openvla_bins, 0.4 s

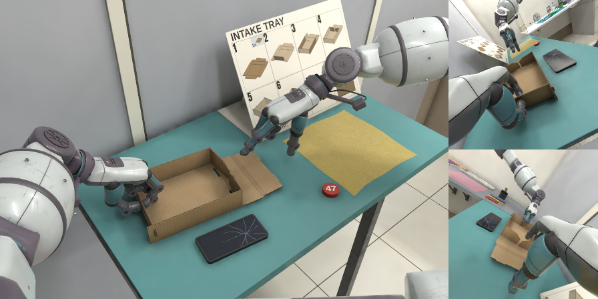R 107 0 981, -32 80 52, -86 -1 -51, 81, tips 22 -13 152, 22 124 154, 8 54 93. L -185 128 909, 14 73 67, -81 47 -34, 0, tips 23 -52 132, 28 -69 135, 9 -57 78. Base. Camera 710, -1 -76 -65

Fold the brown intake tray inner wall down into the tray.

122 128 132 128 124 125 123 128 140 128 128 117 128 128 128 128 127 126 126 137 139 114 1 128 128 128 128 128 128 128 128 128 128 128 128
